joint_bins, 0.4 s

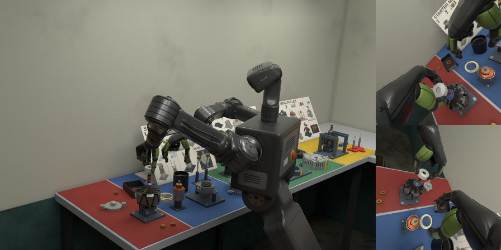R joints 92 32 -85 124 -118 77 -116, 414 -14 216, 1 -1 -100, 86 51 0, 66, tips 15 7 124, 24 87 126, 7 87 125, -10 40 66, -21 40 59. L joints -47 137 44 122 80 -35 51, 453 132 213, 0 1 -100, -85 53 1, 32, tips 16 -23 124, 24 -69 125, 8 -71 125, -10 -43 56, -22 -42 51. Torso joints 441. Base. Camera -454 1569 854, 45 -86 -26, -88 -47 6

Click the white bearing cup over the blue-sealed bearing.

128 128 128 128 128 128 128 175 128 128 128 128 128 128 128 128 128 128 128 128 128 128 128 123 129 126 129 116 130 136 45 128 128 128 128 128 128 128 128 128 128 128 128 128 128 128 128 128 128 128
